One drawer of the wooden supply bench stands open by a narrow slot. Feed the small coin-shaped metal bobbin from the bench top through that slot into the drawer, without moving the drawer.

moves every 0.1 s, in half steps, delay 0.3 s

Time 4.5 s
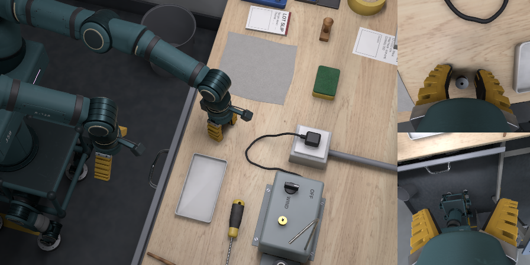C562 R444856428500600500473500404087e364783435 L515903473514599490442500419043e433849517

L486504509506500508500
L486502509506500508472
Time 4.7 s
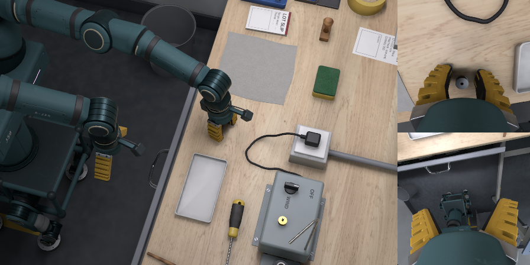C562 R444856428500600500473500404087e364783435 L515903473514599490442500419043e433849517

L490504506504500506500
L496504504
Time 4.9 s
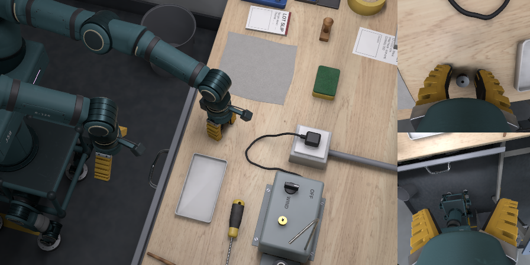C562 R444856428500600500473500404087e364783435 L513904474512599492442500419043e433849517

L498504502502500502500
hold
